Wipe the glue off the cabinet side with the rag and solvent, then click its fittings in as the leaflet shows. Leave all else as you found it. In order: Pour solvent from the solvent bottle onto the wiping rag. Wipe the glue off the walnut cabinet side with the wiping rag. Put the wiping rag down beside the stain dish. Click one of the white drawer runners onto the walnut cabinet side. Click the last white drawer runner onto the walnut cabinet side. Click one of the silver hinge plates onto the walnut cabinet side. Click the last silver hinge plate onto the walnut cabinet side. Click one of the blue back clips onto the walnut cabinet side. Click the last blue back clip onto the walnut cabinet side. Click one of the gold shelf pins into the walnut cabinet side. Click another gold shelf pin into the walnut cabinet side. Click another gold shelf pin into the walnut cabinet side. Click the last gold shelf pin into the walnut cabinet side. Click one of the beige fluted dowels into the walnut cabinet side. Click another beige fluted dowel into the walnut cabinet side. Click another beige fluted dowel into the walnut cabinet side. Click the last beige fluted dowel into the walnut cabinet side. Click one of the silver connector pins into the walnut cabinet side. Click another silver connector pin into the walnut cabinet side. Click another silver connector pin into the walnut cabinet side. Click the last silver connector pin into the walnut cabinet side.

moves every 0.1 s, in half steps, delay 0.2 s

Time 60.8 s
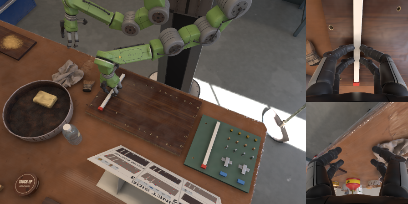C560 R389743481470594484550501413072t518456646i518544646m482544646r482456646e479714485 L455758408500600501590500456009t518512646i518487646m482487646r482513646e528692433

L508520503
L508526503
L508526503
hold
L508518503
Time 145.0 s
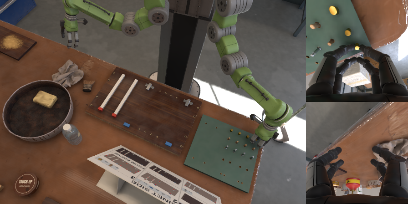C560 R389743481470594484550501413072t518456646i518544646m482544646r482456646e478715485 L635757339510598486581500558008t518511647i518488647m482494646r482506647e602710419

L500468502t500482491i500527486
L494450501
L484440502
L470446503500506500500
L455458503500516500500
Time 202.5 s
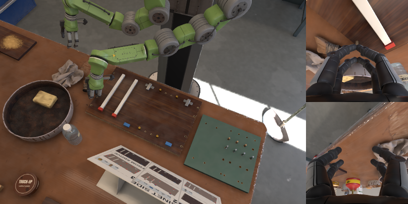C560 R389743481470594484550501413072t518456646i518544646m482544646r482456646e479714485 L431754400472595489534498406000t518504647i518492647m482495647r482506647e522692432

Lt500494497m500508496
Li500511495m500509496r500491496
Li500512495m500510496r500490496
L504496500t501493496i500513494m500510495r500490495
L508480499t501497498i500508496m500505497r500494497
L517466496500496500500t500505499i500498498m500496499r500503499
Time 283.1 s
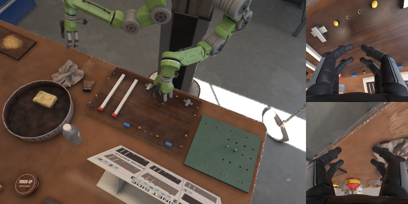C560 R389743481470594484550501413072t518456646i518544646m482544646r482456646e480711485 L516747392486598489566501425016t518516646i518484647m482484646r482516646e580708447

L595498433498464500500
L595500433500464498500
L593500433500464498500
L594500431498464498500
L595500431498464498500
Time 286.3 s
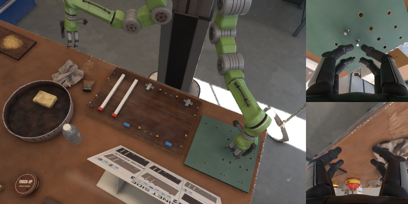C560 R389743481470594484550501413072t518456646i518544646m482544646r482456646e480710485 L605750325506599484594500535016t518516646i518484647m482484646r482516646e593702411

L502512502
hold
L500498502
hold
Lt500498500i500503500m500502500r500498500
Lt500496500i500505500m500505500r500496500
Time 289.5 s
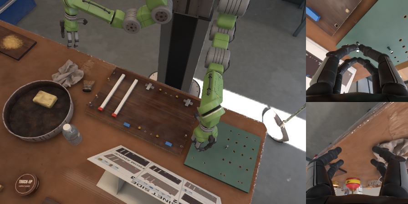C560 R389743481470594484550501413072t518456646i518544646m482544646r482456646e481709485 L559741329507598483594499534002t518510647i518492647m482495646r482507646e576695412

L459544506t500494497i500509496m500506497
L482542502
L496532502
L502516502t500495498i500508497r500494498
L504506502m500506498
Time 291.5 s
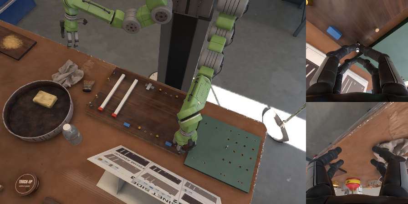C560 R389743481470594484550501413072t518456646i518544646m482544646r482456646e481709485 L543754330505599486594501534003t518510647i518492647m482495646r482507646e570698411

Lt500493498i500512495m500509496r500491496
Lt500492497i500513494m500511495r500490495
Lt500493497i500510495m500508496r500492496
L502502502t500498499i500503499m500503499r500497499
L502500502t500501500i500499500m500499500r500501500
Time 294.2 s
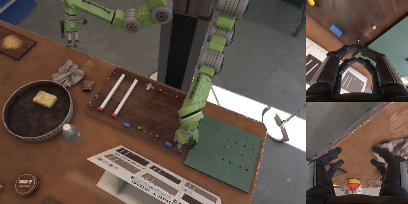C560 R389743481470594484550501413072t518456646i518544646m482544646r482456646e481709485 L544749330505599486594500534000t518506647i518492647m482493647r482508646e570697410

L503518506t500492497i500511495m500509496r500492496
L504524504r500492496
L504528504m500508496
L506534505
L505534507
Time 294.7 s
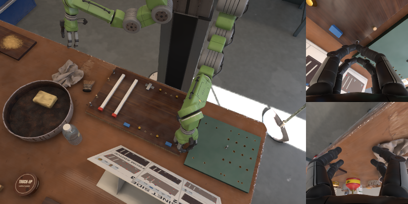C560 R389743481470594484550501413072t518456646i518544646m482544646r482456646e481709485 L543751331504599485594501534000t518503646i518492648m482495646r482507646e570698411

hold
L504522504
L502512500
L502502498
L502492498
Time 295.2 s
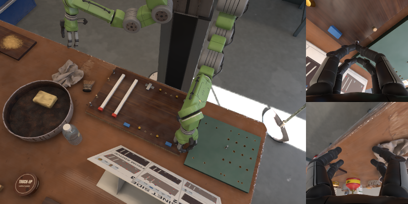C560 R389743481470594484550501413072t518456646i518544646m482544646r482456646e481709485 L544752331504599485594501534000t518503646i518491647m482495646r482507646e570699411

L502488500
Lt500494497
Lt500493496i500512495m500508496r500491496
Lt500492496i500514494m500510495r500490496
Lt500491496i500515493m500511495r500488495
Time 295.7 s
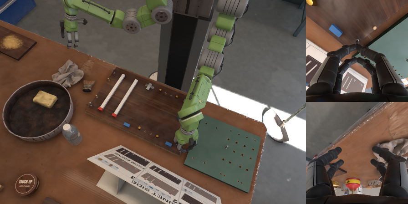C560 R389743481470594484550501413072t518456646i518544646m482544646r482456646e481709485 L544750330505599486594501534000t518504647i518492647m482495646r482507646e570697410

L508492501500498500500t500493496i500513494m500509495r500490495
L518482500500494500500t500501498i500504497m500501498r500498498
L542480502500488500500t500509500i500495499m500492500r500507500
L572488503500480500500t500512500i500490500m500489501r500510501
L598494502500474500500t500509500i500491500m500491501
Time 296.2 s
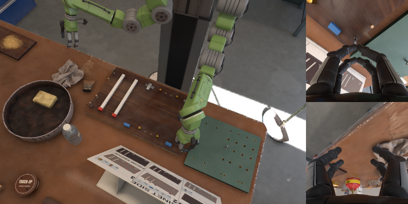C560 R389743481470594484550501413072t518456646i518544646m482544646r482456646e481709485 L545749330505599486594500535000t518505646i518493647m482494646r482506646e571697410

L610496501498470498500t500504500i500494501
L614498502498468498500i500498500
L614498504500468498500
L612498503500468498500
L608498503500468498500
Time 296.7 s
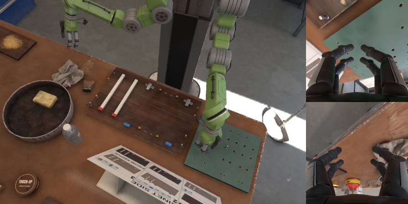C560 R389743481470594484550501413072t518456646i518544646m482544646r482456646e481709485 L569747330509599486583501556016t518516646i518484647m482484646r482516647e580698414

L592500501498472498500
L570502501498476498500
L548508501498484498500
L532514501500492498500
L518514502
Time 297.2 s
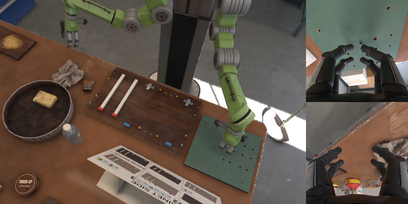C560 R389743481470594484550501413072t518456646i518544646m482544646r482456646e481709485 L594747330512599489566500575016t518516646i518484646m482484647r482516647e588697414

L508508501
hold
hold
hold
hold
L502514502
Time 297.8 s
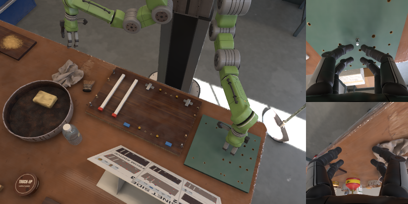C560 R389743481470594484550501413072t518456646i518544646m482544646r482456646e481709485 L598750330514598489563500577016t518516646i518484646m482484647r482516647e589698414

L502530502
L502534502
L502524502
L500512502
hold
hold
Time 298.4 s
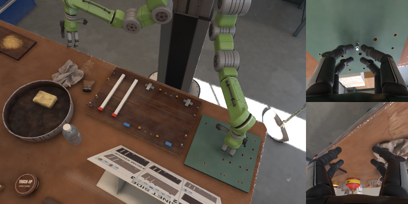C560 R389743481470594484550501413072t518456646i518544646m482544646r482456646e481709485 L598756330514598489563500577016t518516646i518484646m482484647r482516647e589701414

hold
Lt500496500i500505500m500505500r500495500
hold
Lt500496500m500505500r500495500
Lt500496500i500505500m500505500r500495500
Lt500496500i500505500m500505500r500495500
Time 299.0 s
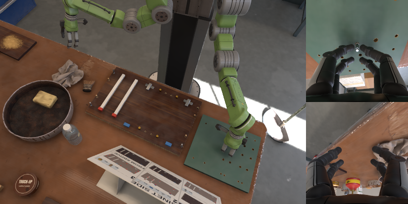C560 R389743481470594484550501413072t518456646i518544646m482544646r482456646e481709485 L598756330514598489563500577010t518513646i518487647m482487647r482513647e589701414

Lt500496500i500505500m500505500r500495500
Lt500501500i500499500m500505500r500495500
L502500502t500496498i500507497m500505498r500495498
Lt500492496i500513494m500510494r500490494
Lt500488495i500517492m500514492r500486492
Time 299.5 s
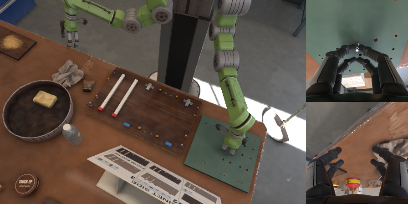C560 R389743481470594484550501413072t518456646i518544646m482544646r482456646e481709485 L598756330514598489563500577004t518510647i518490648m482493647r482507647e589701414

L500488502
L500468502
L497448508
L490438515
L479444532500492500500e492484521
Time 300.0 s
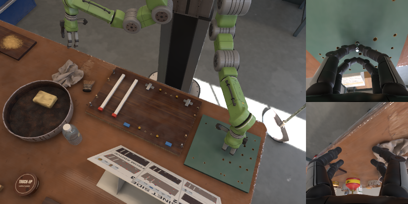C560 R389743481470594484550501413072t518456646i518544646m482544646r482456646e481709485 L598753331514598489563500577002t518509646i518491646m482495646r482506646e589700414

L465458549500482500500e487492533
L451478567502474500500e483502547
L441490582502468502500e482512560
Re500500500 L436498594502466502500e485524567
Re498508500 L437500600502464500500
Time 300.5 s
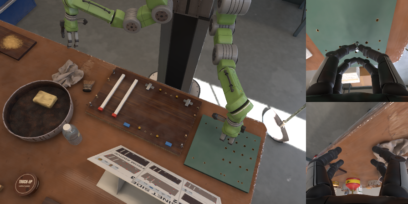C560 R389743481470594484550501413072t518456646i518544646m482544646r482456646e481709485 L593742338515598489557500582002t518509646i518491646m482495646r482506646e587697421

L443500603502468500500
L451500608504474500500
L459504608504478500500
L467510609502480500500
L476524592502482502500
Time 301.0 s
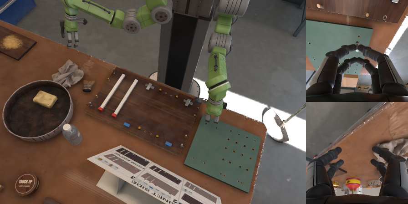C560 R389743481470594484550501413072t518456646i518544646m482544646r482456646e480710485 L577741365517598494530501595002t518509646i518491646m482495646r482506646e585701441

L487542567504488502500
L494550538
L498544516
L500530504
hold
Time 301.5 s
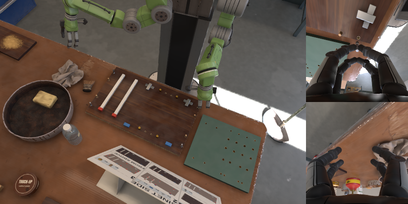C560 R389743481470594484550501413072t518456646i518544646m482544646r482456646e480710485 L571748385517598496518501598002t518509646i518491646m482495646r482506646e589705456

hold
hold
L502504502
L502508502502500502500
Re500498500 L502508500e500514500
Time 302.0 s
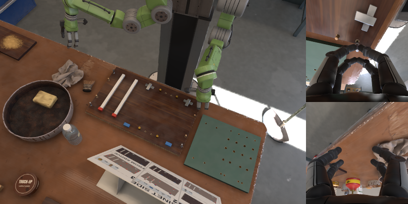C560 R389743481470594484550501413072t518456646i518544646m482544646r482456646e480710485 L571752386517599497518500598002t518509646i518491646m482495646r482506646e590707457

Re500496500 L502508500e500518498
L502508500
L502508502
L502508502
hold
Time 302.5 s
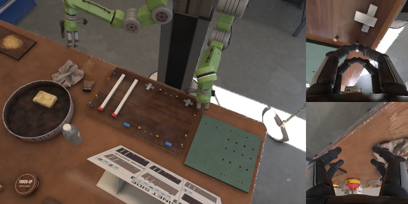C560 R389743481470594484550501413072t518456646i518544646m482544646r482456646e481709485 L571754386516599497518499598002t518509646i518491646m482495646r482506646e589709457

hold
L502502502t500492496i500512495m500510495r500490495
L502500502t500497499i500504499m500503499r500496499
Lt500501500i500499500m500499500r500501500
L502500500t500501500i500499500m500499500r500501500
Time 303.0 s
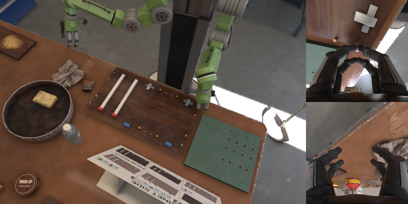C560 R389743481470594484550501413072t518456646i518544646m482544646r482456646e481709485 L571754386516599498518500598002t518509646i518491646m482494646r482506646e589710457

Lt500502500i500498500m500498500r500502500
L502498500t500502500i500498500m500498500r500502500
L502488500t500505500i500495500m500494500r500507500
L502476500m500493500r500507500
L500472500
L502474500r500503501
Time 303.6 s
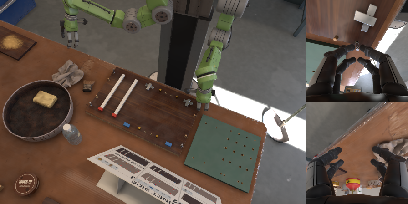C560 R389743481470594484550501413072t518456646i518544646m482544646r482456646e481709485 L571753386516599498518499598011t518514647i518487647m482489646r482511646e589709457

L502484500m500498501
hold
Lr500501500
hold
Lt500497500i500503500m500503500r500496500
Lt500495500i500505500m500506500r500494500
L500500502t500495500i500505500
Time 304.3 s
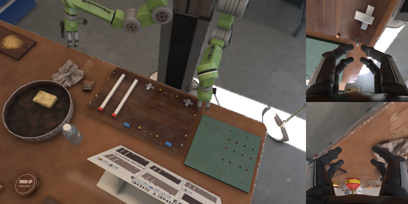C560 R389743481470594484550501413072t518456646i518544646m482544646r482456646e481709485 L571749386516599498518499598016t518516647i518484647m482484647r482516647e589706456

Lt500495500i500506500m500506500r500494500
Lt500495500i500506500m500506500r500494500
L502500500t500495500i500506500m500506500r500494500
Li500502499m500502499r500498499
L502506502t500496498i500507497m500507497r500493497
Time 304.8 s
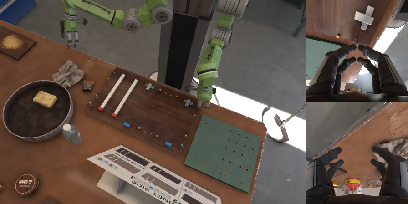C560 R389743481470594484550501413072t518456646i518544646m482544646r482456646e481709485 L571749386516599498518499598001t518509647i518491647m482491647r482508647e589706456

L502510504t500491496i500513494m500513494r500486494
L502510502t500492497i500512495r500487495
Lt500495498i500508497m500509497r500491497
L502508500t500494498i500509497m500510496r500491496
L502512500i500509496
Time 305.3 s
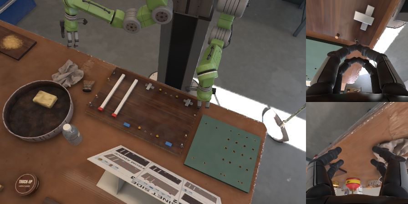C560 R389743481470594484550501413072t518456646i518544646m482544646r482456646e481709485 L571750386516599498518499598000t518506646i518494646m482494647r482505647e589707457

L502516500
L502520502
L504526504
L504528504
L504524502
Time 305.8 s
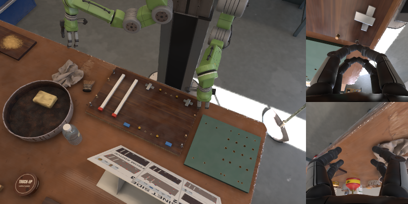C560 R389743481470594484550501413072t518456646i518544646m482544646r482456646e481709485 L571751386516599497518500598000t518506647i518494646m482494647r482505647e589707457

L504520502t501495498
L504512500
L502504500
L502496498
L502488498
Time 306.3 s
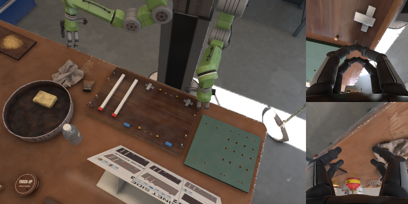C560 R389743482470594484550501413072t518456646i518544646m482544646r482456646e481709485 L571752386515599497519500598000t518505646i518494646m482494647r482505647e589708457

L502488500
Lt500493497i500511496m500512495r500489495
Li500512495m500513494r500488494
Lt500491496i500513494m500514493r500486493
L502496500
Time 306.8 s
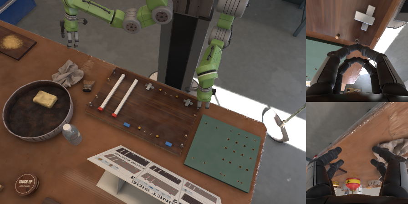C560 R389743481470594484550501413072t518456646i518544646m482544646r482456646e481709485 L571750386516599498518499598000t518506646i518494646m482494647r482505647e589706457

L500474496t500501499i500503498m500503497r500497497
L499452492t500519500i500483500m500483500r500517500
L494444475t500524500i500469500m500470500r500531500
L492450459t500528501i500469501m500470501r500531501
L493464455t500517500
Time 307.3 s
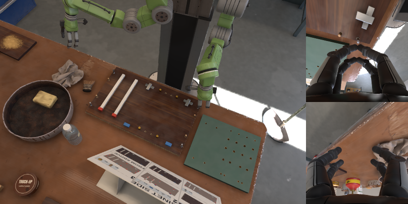C560 R389743481470594484550501413072t518456646i518544646m482544646r482456646e481709485 L571747385516599498518499598000t518508646i518494646m482493646r482506646e589704455

L494480463
L496492479498500500500
hold
hold
hold
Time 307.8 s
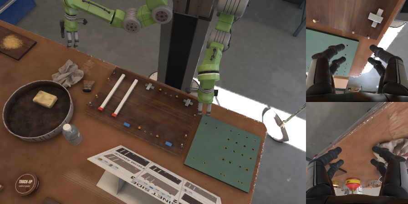C560 R389743481470594484550501413072t518456646i518544646m482544646r482456646e481709485 L569737376516599498518499598059t518538647i518463647m482462647r482538647e585702445

hold
hold
hold
hold
hold
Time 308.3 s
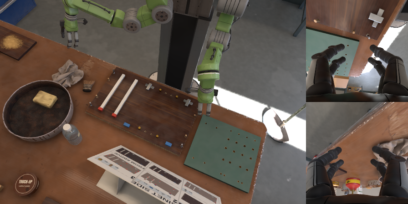C560 R389743481470594484550501413072t518456646i518544646m482544646r482456646e481709485 L569737376516599497518500598060t518538647i518462647m482462647r482538647e585702445

hold
hold
hold
hold
hold
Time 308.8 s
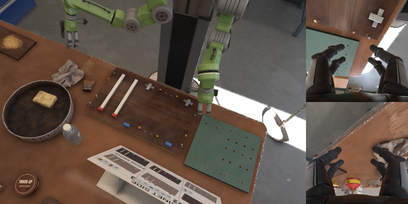C560 R389743481470594484550501413072t518456646i518544646m482544646r482456646e481709485 L569737376516599497518500598060t518538647i518462647m482462647r482538647e585702445

done
